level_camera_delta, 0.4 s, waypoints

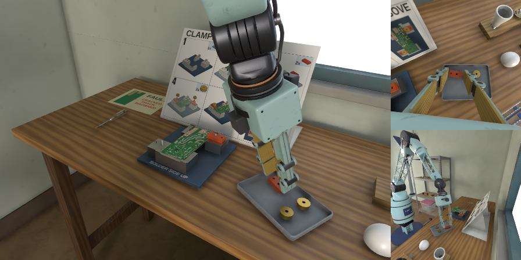R 189 395 476, 35 93 14, 38 0 -92, 51. Camera 440, 1 51 86, 100 -1 0

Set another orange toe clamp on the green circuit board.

R499511500500500500500
